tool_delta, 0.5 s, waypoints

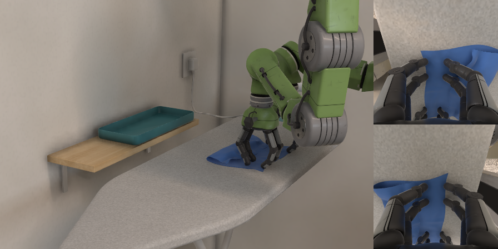R 285 536 1696, -1 100 0, 86 1 -51, 30, tips 18 -22 146, 18 24 147, -18 24 146, -18 -23 146. L 198 536 1562, 0 100 0, -86 0 51, 30, tips 18 23 147, 18 -23 146, -18 -23 147, -18 23 146. Base. Camera 510, 0 27 96, 100 -1 0

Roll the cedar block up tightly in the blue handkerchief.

R500498504500500500490t500505500i500495500m500496500r500504500 L501502504500500500489t500493500i500505500m500506500r500494500 B500500500
